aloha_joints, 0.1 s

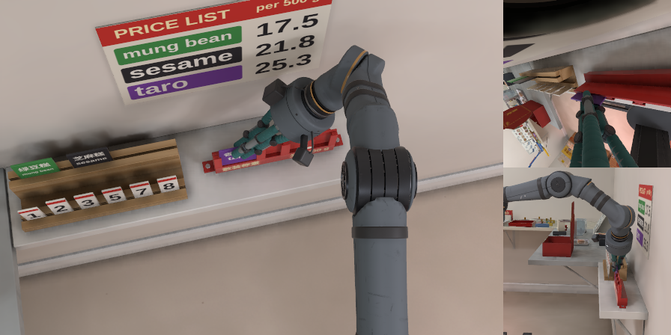R joints -6 24 68 56 17 85 -86, 705 55 90, 7 64 -77, 44 -71 -55, 8. Torso joints 793. Base. Camera 247 193 1300, 33 -11 -94, -31 -95 1
[-0.111, 0.424, 1.190, 0.975, 0.300, 1.475, -1.504, 0.06, 0.793, 0.000, 0.000, 0.000]

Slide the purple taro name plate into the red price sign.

[-0.111, 0.424, 1.192, 0.974, 0.300, 1.474, -1.504, 0.24, 0.793, 0.000, 0.000, 0.000]
